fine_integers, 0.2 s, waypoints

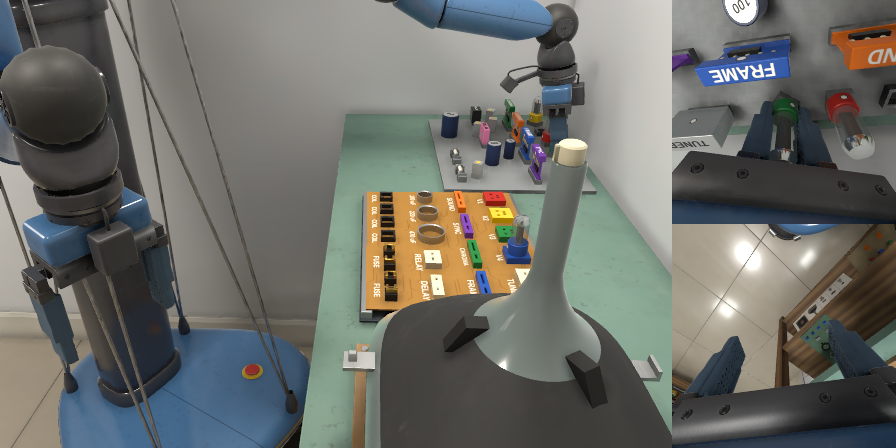R 357 -301 862, 0 0 -100, 14 99 0, 94. L 570 561 785, 19 4 -98, -20 98 0, 26. Base. Camera 782 -547 1221, -48 72 -51, 84 55 -2
35720,-30120,86166,-2271,-31331,-61,9400,56977,56060,78457,-2922,29280,314,2606,0,0,0

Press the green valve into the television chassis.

35718,-30128,86164,-2271,-31332,-63,9400,56894,56051,79220,-2929,29281,314,0,7,3,1
